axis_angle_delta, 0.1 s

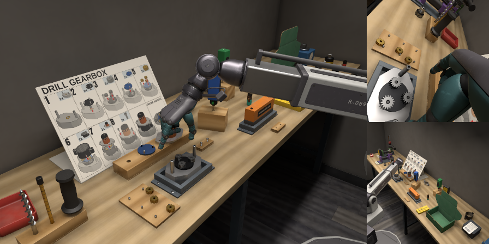R 699 197 111, 3 0 -100, 62 78 2, 57, tips 15 -4 122, 16 100 120, 7 36 87, -8 31 78, -18 32 70. Base. Camera 444 892 575, 28 -83 -48, -95 -31 -1

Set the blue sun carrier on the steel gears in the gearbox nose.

position: 1.4 -0.4 0.1; rotation: 0.01 0.09 -1.00 8.2; gripper: 4.3; thumb: 0.0 1.1 0.0; index: -0.1 -1.0 0.2; middle: 0.0 0.0 0.0; ring: 0.0 0.0 -0.1; little: 0.1 0.0 0.0
